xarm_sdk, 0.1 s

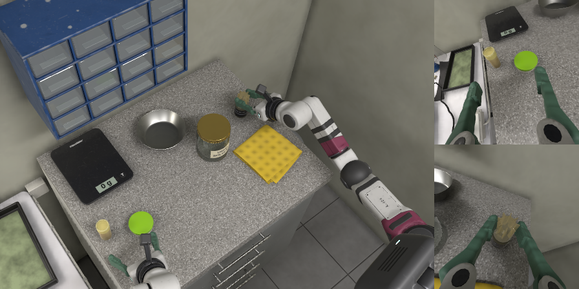R 744 -212 86, 88 11 -45, 12 -99 1, 34. L 530 330 95, 79 -7 -61, -9 -100 0, 100. Camera 104 470 1268, 40 -36 -84, -61 -79 5
right.set_servo_cartesian([744.2, -211.7, 85.9, 179.1, -63.0, 8.0])
right.set_gripper_position(290)
left.set_servo_cartesian([530.4, 330.4, 94.5, 180.0, -52.2, -4.9])
left.set_gripper_position(850)

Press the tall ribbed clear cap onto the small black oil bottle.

right.set_servo_cartesian([747.0, -211.6, 71.5, 180.0, -61.8, 7.1])
right.set_gripper_position(0)
left.set_servo_cartesian([533.0, 330.0, 93.3, 180.0, -52.0, -4.9])
